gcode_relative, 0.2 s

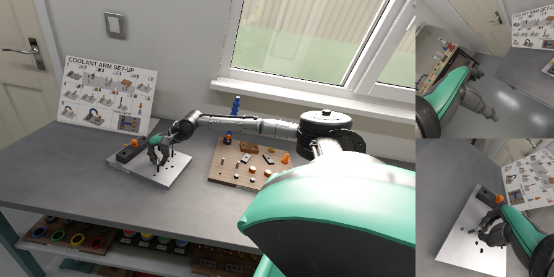R 537 -421 39, 1 0 -100, 98 19 1, 11, tips 15 34 124, 23 60 125, 6 60 125, -10 42 56, -22 42 51. L 556 -38 488, 0 0 -100, -100 0 0, 96, tips 15 12 123, 21 -106 124, 4 -106 125, -13 -107 122, -28 -104 102. Base. Head -53 26. Camera 135 -74 489, 45 -72 -53, -79 -60 14

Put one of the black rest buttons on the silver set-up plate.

T1 G91 G1 X0.0 Y0.0 Z0.0 A0.0 B0.0 C0.0 S0.0
